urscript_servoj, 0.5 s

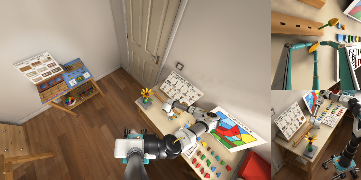R joints 74 67 -111 108 -125 90 39, 311 -471 18, -16 -55 -82, -95 -15 28, 35, tips 0 -23 199, 21 12 199, -21 12 199. Torso joints 416. Base. Camera 50 -9 1154, 49 1 -87, 2 -100 -1
servoj([1.2862, 1.1693, -1.9419, 1.8870, -2.1766, 1.5698, 0.6783])
rq_move(204)
set_thumb([0.000, -0.023, 0.199])
set_index([0.021, 0.012, 0.199])
set_middle([-0.021, 0.012, 0.199])
set_torso([0.416])
set_base([0.000, 0.000, 0.0000])

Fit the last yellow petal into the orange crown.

servoj([1.3024, 1.1857, -1.9333, 1.9097, -2.1691, 1.5907, 0.6697])
rq_move(199)
set_thumb([0.000, -0.026, 0.199])
set_index([0.022, 0.013, 0.199])
set_middle([-0.022, 0.012, 0.199])
